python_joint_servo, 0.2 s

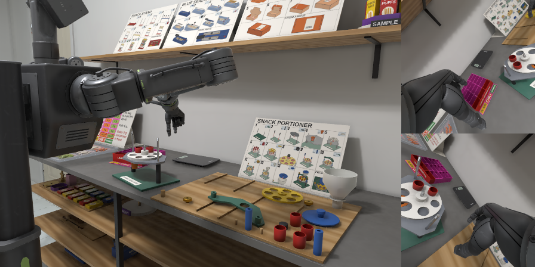R joints 112 46 -111 124 63 -62 72, 490 -106 233, 1 -1 -100, 96 27 1, 37, tips 12 5 105, 13 73 106, 6 37 62, -8 34 55, -18 33 50. L joints 119 76 -103 108 95 -66 10, 503 322 331, 0 0 -100, -92 39 0, 54, tips 13 6 104, 12 -85 105, 5 -36 62, -8 -34 55, -18 -32 50. Torso joints 753. Base. Camera -448 -795 420, 85 50 -16, 51 -86 1
right.servo_j([1.947, 0.799, -1.939, 2.166, 1.094, -1.079, 1.262])
right.gripper.move(0.037)
right.move_thumb(0.012, 0.005, 0.105)
right.move_index(0.013, 0.073, 0.106)
right.move_middle(0.006, 0.037, 0.062)
right.move_ring(-0.008, 0.034, 0.055)
right.move_little(-0.018, 0.033, 0.050)
left.servo_j([2.085, 1.321, -1.791, 1.887, 1.665, -1.159, 0.181])
left.gripper.move(0.054)
left.move_thumb(0.013, 0.006, 0.104)
left.move_index(0.012, -0.085, 0.105)
left.move_middle(0.005, -0.036, 0.062)
left.move_ring(-0.008, -0.034, 0.055)
left.move_little(-0.018, -0.032, 0.050)
torso.move(0.753)
base.move(0.000, 0.000, 0.000)

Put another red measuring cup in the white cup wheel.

right.servo_j([1.974, 1.033, -1.999, 2.243, 1.086, -1.050, 1.133])
right.move_thumb(0.012, 0.006, 0.105)
right.move_little(-0.017, 0.033, 0.050)
left.servo_j([2.086, 1.321, -1.791, 1.888, 1.664, -1.160, 0.182])
left.move_middle(0.005, -0.036, 0.061)
left.move_little(-0.018, -0.033, 0.050)
